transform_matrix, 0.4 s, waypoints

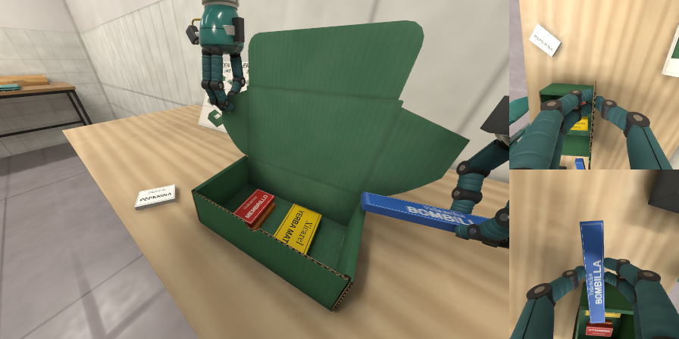R 336 -261 115, 0 1 -100, -92 40 1, 23, tips 0 -20 145, 12 20 146, -12 20 147. L 571 55 197, -1 1 -100, 83 -56 -1, 0, tips 0 7 145, 12 -7 146, -12 -7 146. Base. Head 0 33. Camera 197 0 274, 84 0 -55, 0 -100 0
right matrix: -0.401 -0.916 -0.003 0.336 -0.916 0.401 0.012 -0.261 -0.010 0.008 -1.000 0.115; gripper: 0.023; thumb: 0.000 -0.020 0.145; index: 0.012 0.020 0.146; middle: -0.012 0.020 0.147
left matrix: 0.557 0.830 -0.008 0.571 0.830 -0.557 0.007 0.055 0.001 -0.011 -1.000 0.197; gripper: 0.000; thumb: 0.000 0.007 0.145; index: 0.012 -0.007 0.146; middle: -0.012 -0.007 0.146
base: 0.000 0.000 0.000
head: 0.000 0.577

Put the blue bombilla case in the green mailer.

right matrix: -0.538 -0.843 -0.003 0.302 -0.843 0.538 0.005 -0.243 -0.003 0.005 -1.000 0.122; gripper: 0.008; thumb: 0.000 -0.005 0.139; index: 0.012 0.007 0.142; middle: -0.012 0.007 0.142
left matrix: 0.557 0.831 -0.007 0.571 0.831 -0.557 0.007 0.055 0.001 -0.010 -1.000 0.197; thumb: 0.000 -0.022 0.126; index: 0.012 0.016 0.132; middle: -0.012 0.019 0.131
